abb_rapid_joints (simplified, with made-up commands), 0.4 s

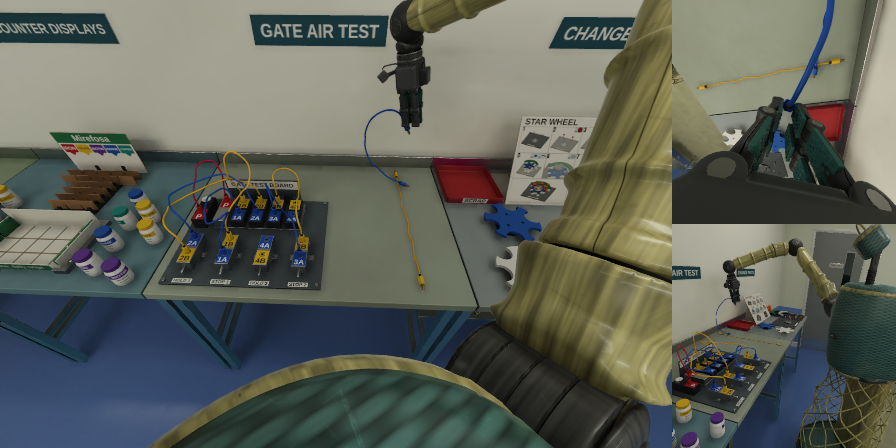R joints 155 41 0 90 -49 -77 -29, 671 -616 314, -20 -13 -97, 52 -85 1, 15. Torso joints 681. Base. Head -30 46. Camera 120 -41 671, 60 -35 -72, -50 -87 0
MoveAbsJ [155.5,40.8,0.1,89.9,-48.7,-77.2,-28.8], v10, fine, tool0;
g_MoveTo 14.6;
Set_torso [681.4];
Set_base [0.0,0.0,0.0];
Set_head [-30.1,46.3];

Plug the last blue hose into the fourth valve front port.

MoveAbsJ [155.2,39.7,3.4,99.0,-46.5,-66.6,-17.7], v300, fine, tool0;
g_MoveTo 0.0;
Set_head [-29.9,46.2];
